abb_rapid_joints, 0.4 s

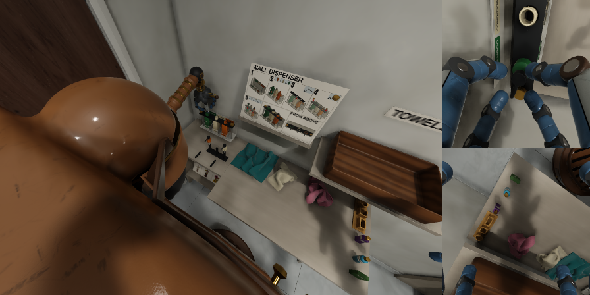R joints 83 74 -70 127 88 -115 -49, 487 -454 468, 0 0 -100, 0 100 0, 195, tips 0 -110 179, 109 0 179, 0 109 179, -109 0 179. L joints 79 55 -62 77 48 -92 45, 636 759 243, 22 5 -98, -46 -87 -15, 40, tips 0 30 179, 30 0 179, 0 -30 179, -30 0 179. Torso joints 510. Base. Head 45 53. Camera 88 53 946, 42 42 -80, 71 -70 0
T_ROB_R: MoveAbsJ [82.9,73.8,-70.1,126.7,88.2,-115.4,-49.4], vmax, fine, tool0;
T_ROB_R: g_MoveTo 195.4;
T_ROB_R: Set_thumb [0.0,-109.6,178.9];
T_ROB_R: Set_index [109.4,-0.1,179.0];
T_ROB_R: Set_middle [0.1,109.4,179.0];
T_ROB_R: Set_ring [-109.4,-0.1,179.0];
T_ROB_L: MoveAbsJ [78.7,54.5,-61.6,77.4,48.5,-91.6,45.2], vmax, fine, tool0;
T_ROB_L: g_MoveTo 39.9;
T_ROB_L: Set_thumb [0.0,30.0,179.1];
T_ROB_L: Set_index [29.9,0.1,178.7];
T_ROB_L: Set_middle [0.0,-29.5,178.8];
T_ROB_L: Set_ring [-29.7,0.1,178.7];
Set_torso [509.8];
Set_base [0.0,0.0,0.0];
Set_head [45.2,53.3];

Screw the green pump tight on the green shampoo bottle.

T_ROB_R: MoveAbsJ [82.9,73.7,-70.2,126.8,88.1,-115.3,-49.4], vmax, fine, tool0;
T_ROB_L: MoveAbsJ [78.6,52.8,-63.4,74.6,47.4,-87.7,44.0], vmax, fine, tool0;
T_ROB_L: g_MoveTo 39.4;
T_ROB_L: Set_thumb [0.0,30.1,179.1];
T_ROB_L: Set_index [29.4,0.8,178.7];
T_ROB_L: Set_middle [0.0,-28.5,178.4];
T_ROB_L: Set_ring [-29.8,0.1,178.7];
Set_torso [510.8];
Set_base [-0.1,0.1,0.0];
